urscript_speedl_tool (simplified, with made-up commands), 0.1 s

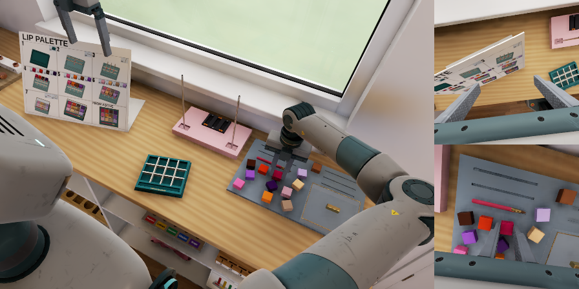R 252 779 558, 0 100 0, 93 0 -38, 28. L -369 496 820, 0 100 0, 89 0 -45, 128. Base. Camera 813, 4 76 65, 100 -6 0

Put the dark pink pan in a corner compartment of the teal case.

right: speedl(in_tool([-0.035, -0.048, -0.157, 0.00, 0.00, 0.00]), a=5)
right: rq_move(255)
left: speedl(in_tool([0.000, 0.000, 0.000, 0.00, 0.00, 0.00]), a=5)
left: rq_move(0)
set_base([0.000, 0.000, 0.00])
